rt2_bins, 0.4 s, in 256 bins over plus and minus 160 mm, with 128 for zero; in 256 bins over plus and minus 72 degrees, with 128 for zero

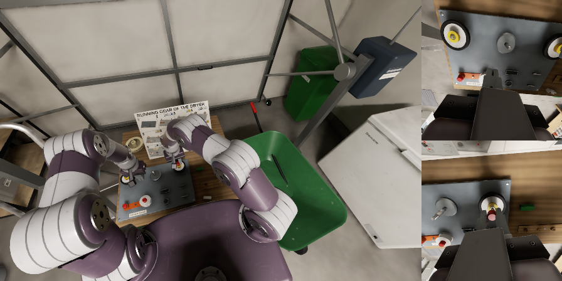R 462 59 95, 0 0 -100, 13 -99 0, 20. L 404 242 136, 0 0 -100, -9 -100 0, 2. Base. Camera 14 -16 895, 56 -15 -82, -25 -97 0

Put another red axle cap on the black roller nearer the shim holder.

0 129 127 124 128 128 128 255 128 128 128 128 128 128 239 128 128 128
